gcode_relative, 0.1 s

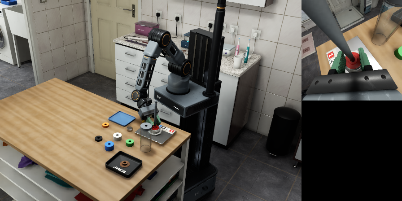R 438 228 72, 8 86 -50, 100 -10 -1, 37. Base. Camera 1338 1299 1001, -55 -68 -49, -79 62 3

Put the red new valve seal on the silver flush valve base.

G91 G1 X0.0 Y0.0 Z0.0 A0.0 B0.0 C0.0 S41.9
